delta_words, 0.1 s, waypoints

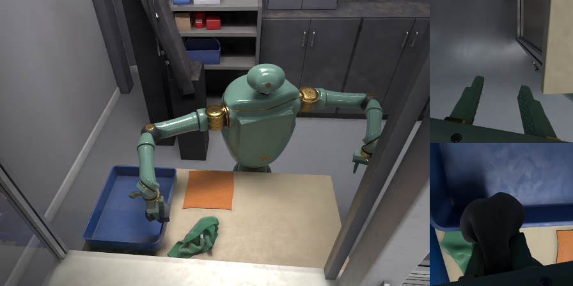R -308 1197 816, 1 100 1, -8 -1 100, 19. L 664 1192 1030, 0 100 -1, -93 0 36, 44. Base. Camera 1334, -3 68 73, 100 4 0

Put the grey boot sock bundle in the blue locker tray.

R left 50 down 20 near 20 cw 4 tipleft 1 close 2 L right 0 tipaway 0 B500500501
